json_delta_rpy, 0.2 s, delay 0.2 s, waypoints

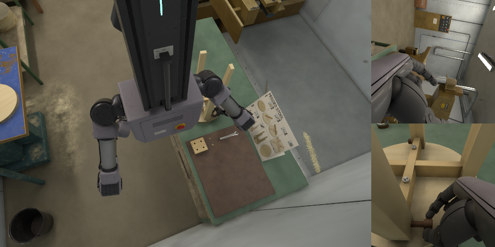R 171 -433 916, -1 53 -85, 90 -37 -24, 6, tips 14 32 124, 22 62 125, 5 45 63, -12 43 56, -28 40 51. L 270 111 1361, 42 -67 61, -89 -16 43, 40, tips 15 -9 125, 24 -84 126, 5 -43 74, -11 -40 66, -27 -37 59. Base. Camera -419 89 2409, 36 -18 -92, -33 -94 5

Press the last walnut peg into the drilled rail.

{"right": {"position": {"x": -6.6, "y": -18.9, "z": 20.0}, "rotation": {"roll": 0.6, "pitch": -0.2, "yaw": 0.1}, "grip": 0.17, "thumb": {"thumb_x": 0.6, "thumb_y": -9.1, "thumb_z": 0.0}, "index": {"index_x": 1.0, "index_y": 8.3, "index_z": -0.1}, "middle": {"middle_x": 0.0, "middle_y": -1.0, "middle_z": 4.5}, "ring": {"ring_x": 0.0, "ring_y": -1.5, "ring_z": 4.5}, "little": {"little_x": 0.0, "little_y": -1.0, "little_z": 3.0}}, "left": {"position": {"x": 0.2, "y": 0.0, "z": 0.6}, "rotation": {"roll": 0.1, "pitch": 0.1, "yaw": 0.0}, "thumb": {"thumb_x": 0.1, "thumb_y": -0.1, "thumb_z": 0.0}, "index": {"index_x": -0.3, "index_y": -0.1, "index_z": 0.0}, "middle": {"middle_x": 0.0, "middle_y": -0.1, "middle_z": -1.0}, "ring": {"ring_x": -0.2, "ring_y": 0.0, "ring_z": -0.7}, "little": {"little_x": 0.0, "little_y": 0.0, "little_z": 0.1}}, "base": {"forward": 0.1, "left": -0.4, "turn_left": 0.0}}
